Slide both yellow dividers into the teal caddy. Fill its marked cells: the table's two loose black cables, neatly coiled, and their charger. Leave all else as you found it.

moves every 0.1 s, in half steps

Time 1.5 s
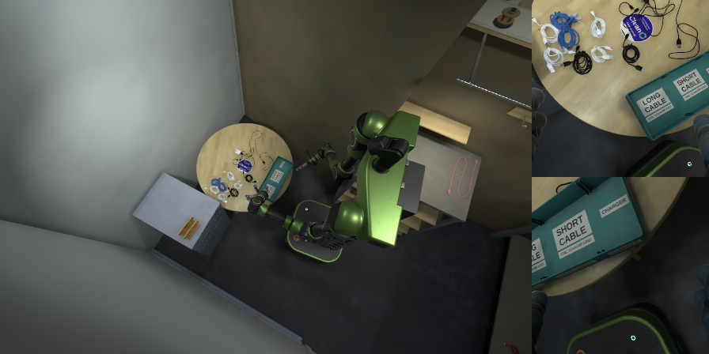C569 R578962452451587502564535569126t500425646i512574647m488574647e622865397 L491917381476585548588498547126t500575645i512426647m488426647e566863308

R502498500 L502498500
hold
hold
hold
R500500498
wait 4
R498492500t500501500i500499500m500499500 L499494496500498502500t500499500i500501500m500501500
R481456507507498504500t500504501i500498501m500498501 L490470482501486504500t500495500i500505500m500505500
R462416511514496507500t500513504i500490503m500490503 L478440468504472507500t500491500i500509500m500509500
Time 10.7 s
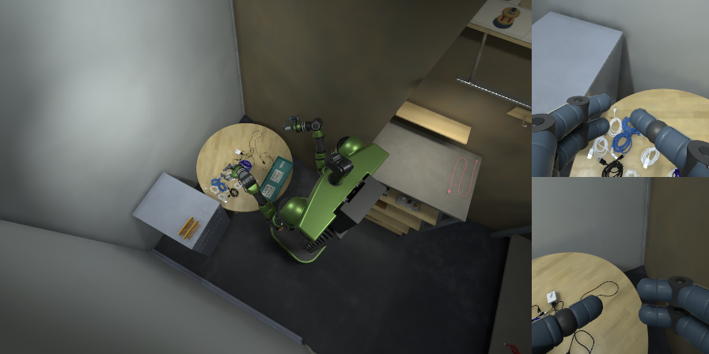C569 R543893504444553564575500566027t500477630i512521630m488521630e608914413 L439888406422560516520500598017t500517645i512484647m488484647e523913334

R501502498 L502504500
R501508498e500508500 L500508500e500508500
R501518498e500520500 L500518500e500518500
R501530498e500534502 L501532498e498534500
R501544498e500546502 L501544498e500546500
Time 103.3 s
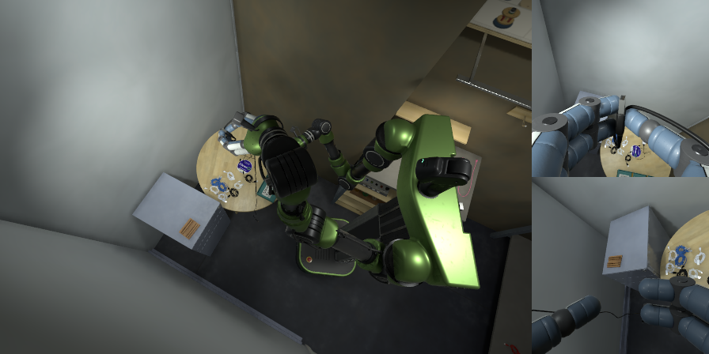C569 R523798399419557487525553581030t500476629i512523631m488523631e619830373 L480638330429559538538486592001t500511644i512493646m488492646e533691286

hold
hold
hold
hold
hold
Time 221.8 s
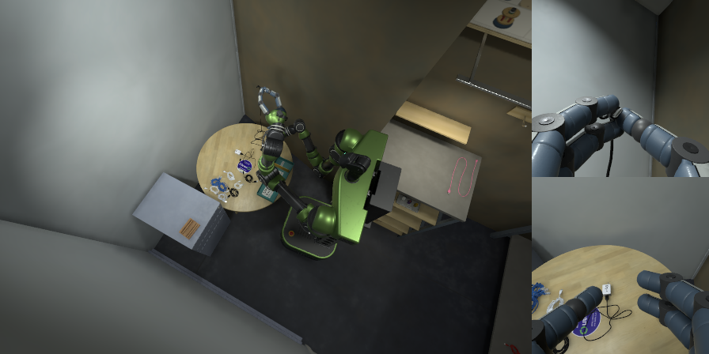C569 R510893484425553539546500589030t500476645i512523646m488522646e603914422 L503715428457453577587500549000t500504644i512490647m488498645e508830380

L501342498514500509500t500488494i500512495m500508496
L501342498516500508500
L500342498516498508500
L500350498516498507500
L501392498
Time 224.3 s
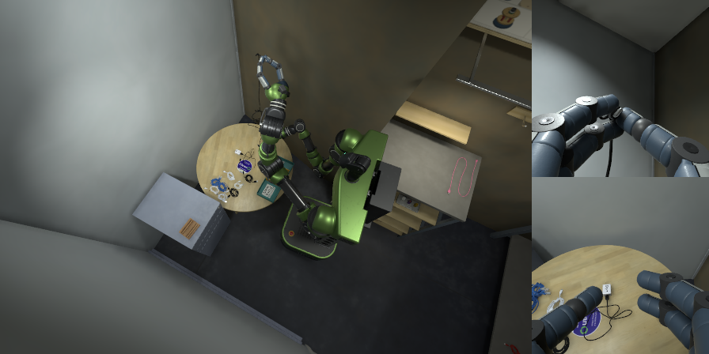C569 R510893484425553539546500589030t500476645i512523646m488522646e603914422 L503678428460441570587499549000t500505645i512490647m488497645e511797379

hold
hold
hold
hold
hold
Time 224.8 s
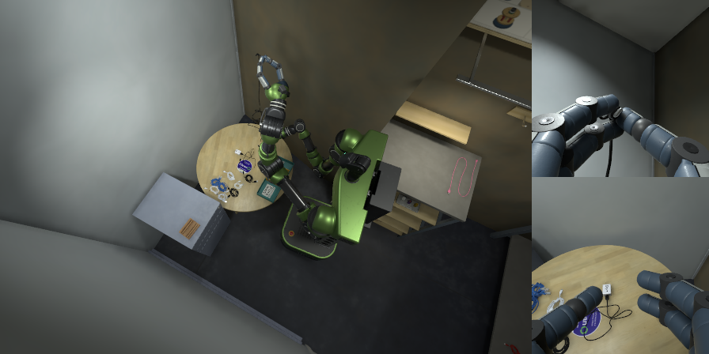C569 R510893484425553539546500589030t500476645i512523646m488522646e603914422 L503679428460441570587499549000t500505645i512490647m488497645e511797379

hold
hold
hold
hold
hold
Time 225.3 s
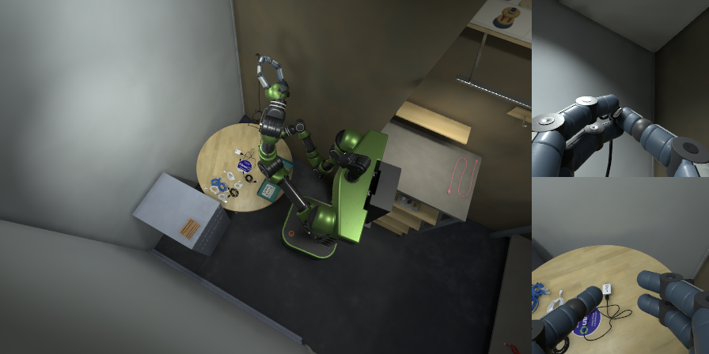C569 R510893484425553539546500589030t500476645i512523646m488522646e603914422 L503679428460441570587499549000t500505645i512490647m488497645e511797379

hold
hold
hold
hold
hold
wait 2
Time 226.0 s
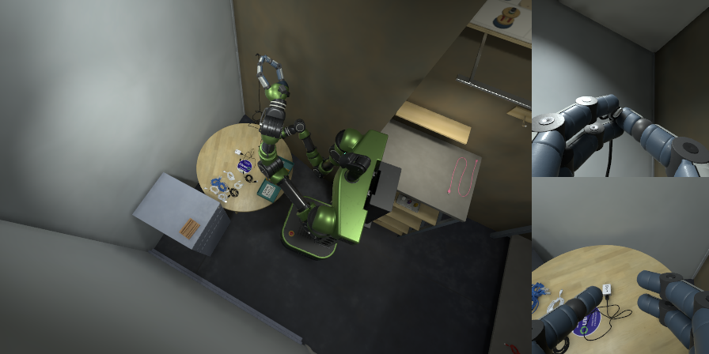C569 R510893484425553539546500589030t500476645i512523646m488522646e603914422 L503679428460441570587499549000t500505645i512490647m488497645e511797379

hold
hold
hold
R517472494497492515500
R531446493497482530500
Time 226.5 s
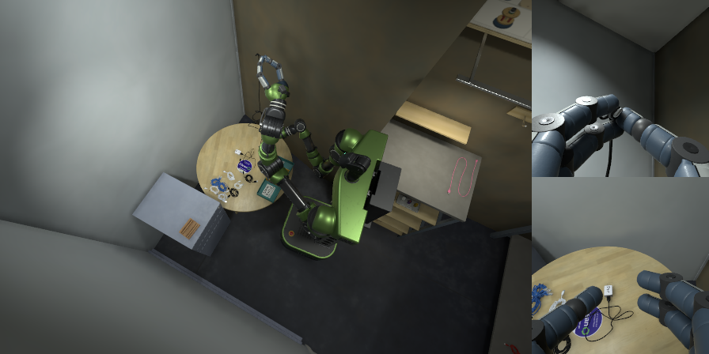C569 R511891483422550537544502590030t500476645i512523646m488522646e604914422 L503679428460441570587499549000t500505645i512490647m488497645e511797379

R545424491496474542500
R547418491496470544500
R547418489496470544500 L503498495
R545418489496470544500
R545418489497470546500
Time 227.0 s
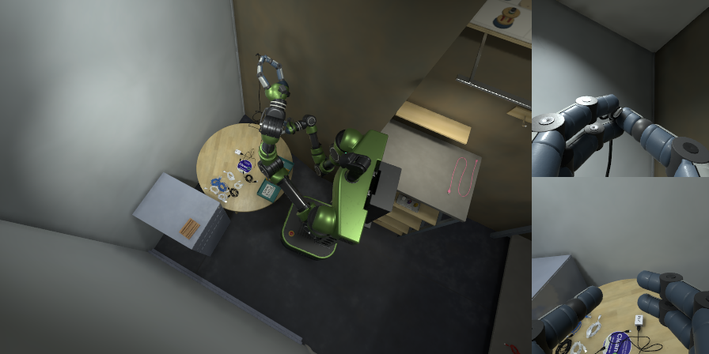C569 R520874481404524518522516596030t500475645i512523646m488522646e606914424 L503678428460441570587499549000t500505645i512490647m488497645e511797379

R545418489497470546500
R547418489497470546500
R545418489497470546500
R545420489497470546500
R543420490496470544500
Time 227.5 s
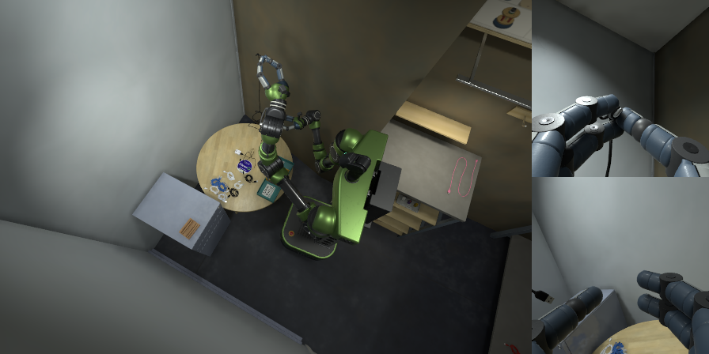C569 R529856479400491496494521598030t500475645i512523646m488522646e606913430 L503678428460441570587499549000t500505645i512490647m488497645e511797379

R543420490496470544500
R543418490497470546500
R542418488497470546500
R542418488497470546500
R540418488496470544500
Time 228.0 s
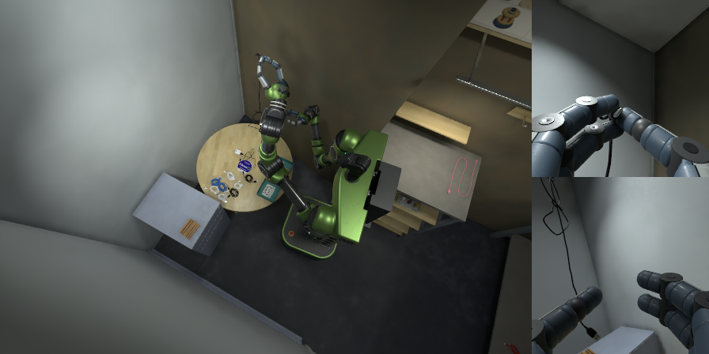C569 R539839477412460476467517593030t500475645i512523646m488522646e604911437 L503678428460441570587499549000t500505645i512490647m488497645e511797379

R540418488497470546500
R540418488497470546500 Li500507497
R540418488497470546500
R540418488496470544500
R538422489496470542500
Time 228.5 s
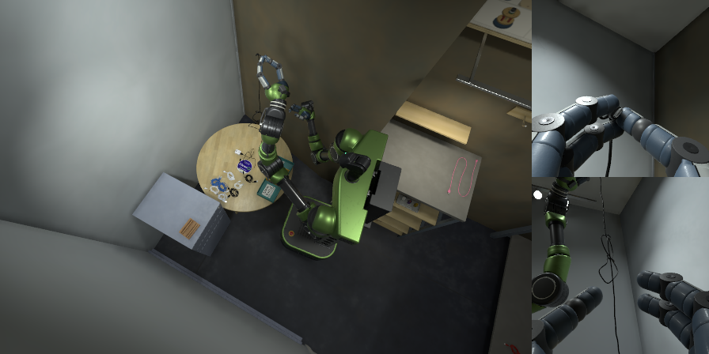C569 R547821475436434460444505583030t500475645i512523646m488522646e600908444 L503678428460441570587499549000t500505645i512490647m488497645e511797379

R528444489497478530500
R515470492498488517500
hold
hold
hold
R501498498
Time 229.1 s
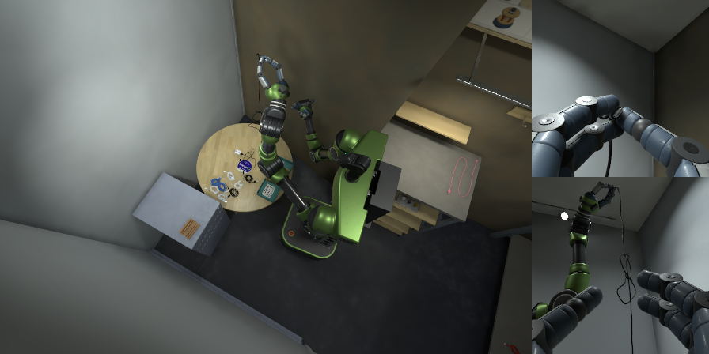C569 R550816474446428457437500578030t500475645i512523646m488522646e597906447 L503678428460441570587499549000t500505645i512490647m488497645e511797379

R491500488503504495500
R470502468508508484500
R451504450514514474500t500502500i500499500m500499500
R441504440519516467500t500505499i500496499m500496499
R438506439520516464500t500501500i500499500m500499500
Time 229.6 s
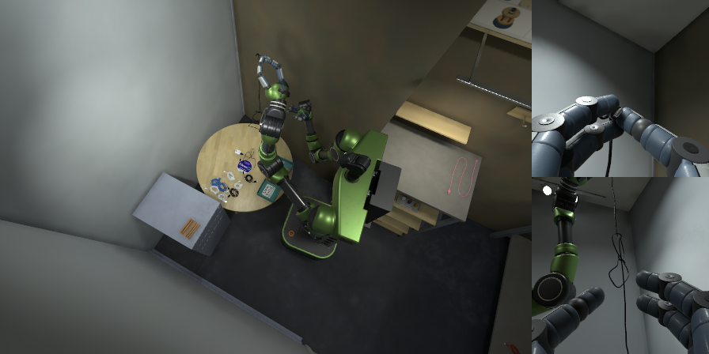C569 R542817467433440456444502583026t500478645i512521646m488521646e597907446 L503678428460441570587499549000t500505645i512490647m488497645e511797379

R436506439520516464500m500501500
R436506439520516464500m500502501
R436506437518516465500
R436506437518516465500
R436504437518516465500m500499500
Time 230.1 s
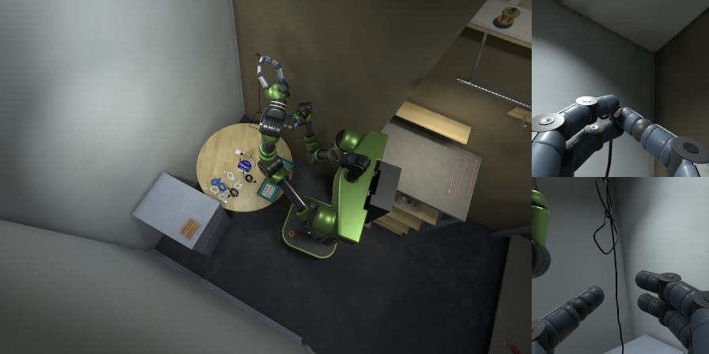C569 R529819455417463458453504588028t500477645i512522646m488522647e593906446 L503678428460441570587499549000t500505645i512490647m488497645e511797379

R436504437520516464500m500499500
R436504437520516464500
R436504437520516464500t500502500i500499500m500498500
R436504437520516464500t500505499i500496499m500495499
R448504446516514472500t500502500i500498500m500498500
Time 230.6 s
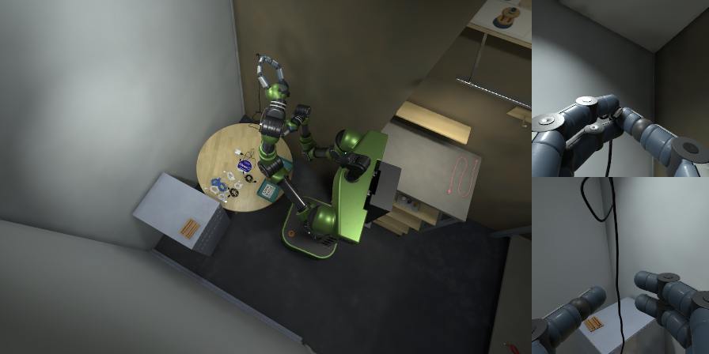C569 R513821442406494465465501594023t500480645i512520646m488519646e584903448 L503678428460441570587499549000t500505645i512490647m488497645e511797379

R469502464t500499500i500500501m500501500
R488500484504504493500t500498501i500502501
Ri500501500
R501498498
hold
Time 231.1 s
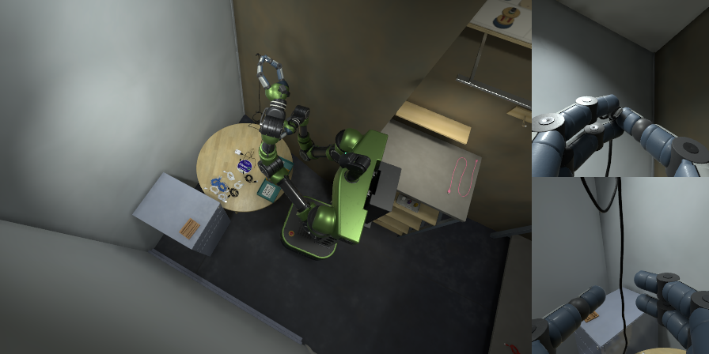C569 R510821439405499468468500595026t500478646i512521647m488521647e580901449 L503678428460441570587500549000t500505645i512490647m488497645e511797379

hold
hold
R501500496
R501500494
hold
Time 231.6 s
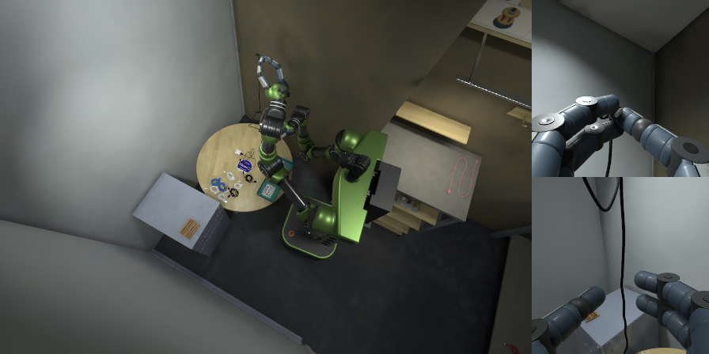C569 R510822439405499468468500595026t500478646i512521646m488521647e580901448 L503678428460441570587499549000t500505645i512490647m488497645e511797379

hold
hold
R484498492t500501500
R464498488t500504498i500498499m500497499
R449498483t500504500i500497500m500497500
R449498483t500503499i500498499m500498499
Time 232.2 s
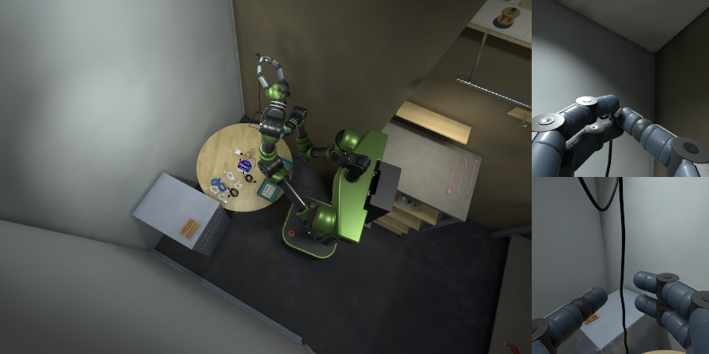C569 R507822438405499468468500595022t500480645i512520646m488520646e577900447 L503678428460441570587499549000t500505645i512490647m488497645e511797379

R464498486t500506498i500495499m500495499
Rt500500501i500501500m500500501
Rt500504499i500498500m500497500
Rt500500501i500499501m500499500
Rt500503501i500497501m500495500
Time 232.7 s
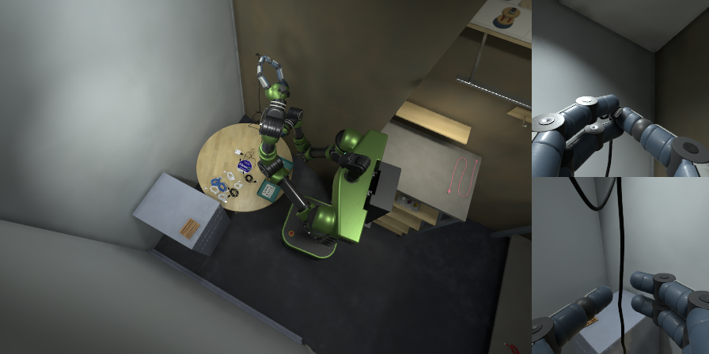C569 R501822436405499468468500595015t500485644i512517646m488517646e575900446 L503678428460441570587499549000t500505645i512490647m488497645e511797379

Rt500502501i500497501
Rt500504500i500496500m500496500
Rt500505500i500495500m500495500
Rt500505500i500495500
Rt500504500i500495500m500496500
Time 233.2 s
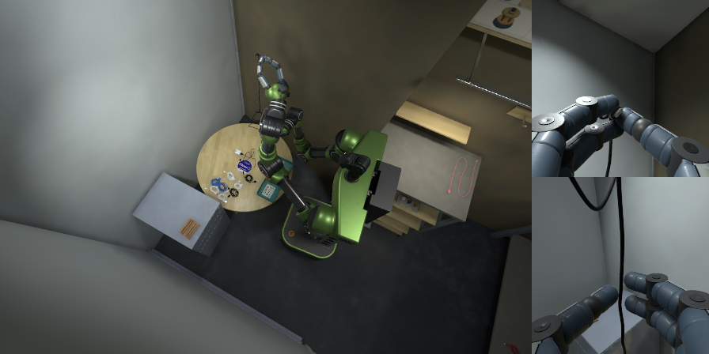C569 R501822436405499468468500595003t500490645i512511647m488510646e575900446 L503678428460441570587499549000t500505645i512490647m488497645e511797379

Rt500505500i500495500m500495500
Rt500505500i500495500m500495500
Rt500505500i500494500m500495500
Rt500506499i500494499m500494499
Rt500502499i500493499m500493499
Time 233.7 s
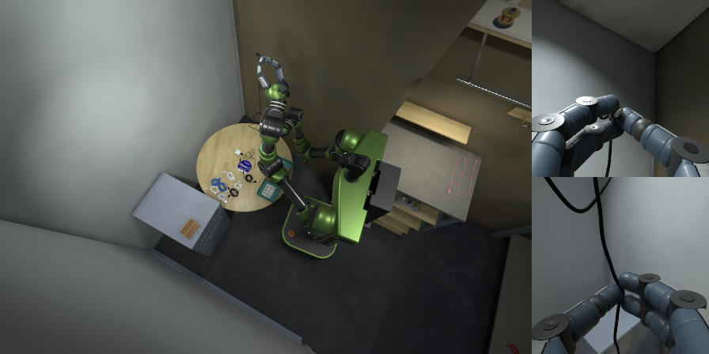C569 R501822436405499468468500595000t500493647i512507648m488507648e575900446 L503678428460441570587499549000t500505645i512490647m488497645e511797379

Rt500506497i500495498m500495498
Rt500512495i500491496m500491496
Rt500517492i500488494m500489494
Rm500488494
hold
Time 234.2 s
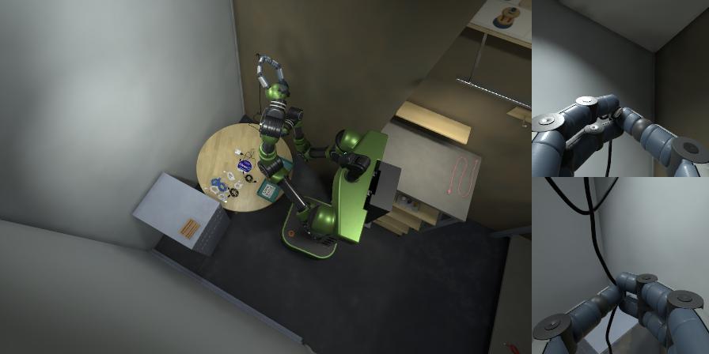C569 R501822436405499468468500595000t500495646i512505647m488505647e575900446 L503678428460441570587499549000t500505645i512490647m488497645e511797379

hold
hold
hold
R503498497
R504498499
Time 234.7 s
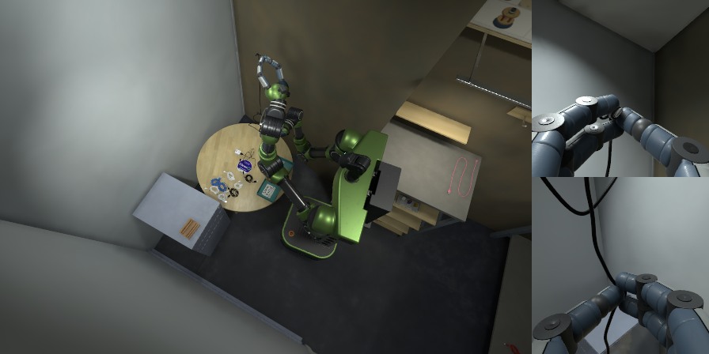C569 R501822436405499468468500595000t500495646i512505647m488505647e575900446 L503678428460441570587499549000t500505645i512490647m488497645e511797379

hold
hold
hold
hold
Rm500489495
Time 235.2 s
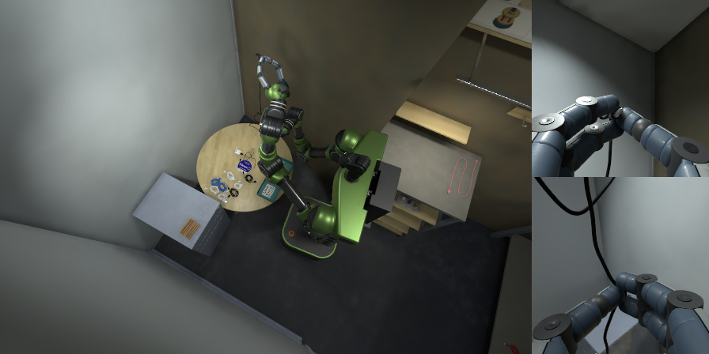C569 R501822437405499468468500595000t500495646i512505647m488505647e575900446 L503678428460441570587499549000t500505645i512490647m488497645e511797379

R501500496
R501514498
R501532498
R503548497
R503552497
